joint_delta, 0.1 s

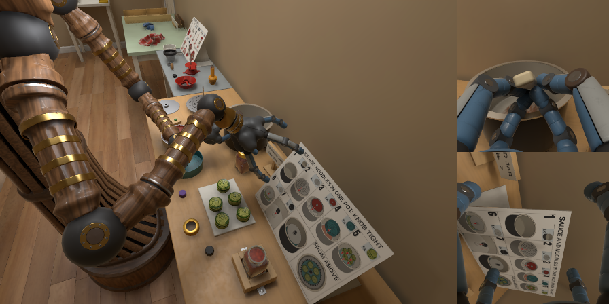R joints 85 56 -102 130 14 -76 99, 680 -401 256, 74 -19 -64, 32 -74 59, 187, tips 0 -104 179, 103 0 179, 0 103 179, -103 0 179. L joints 9 25 -87 88 -65 -93 -136, 653 -97 179, 96 27 0, 20 -70 69, 10, tips 0 20 178, 15 -12 173, -1 -10 171, -3 4 167. Torso joints 448. Base. Camera 307 -892 804, 27 67 -69, 94 -35 3

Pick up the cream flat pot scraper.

R500500500500500500500501t500500501i500500500m500500500r500500500 L509524519471523542517490t500483490i484512491m502511493r504496498 B500500500
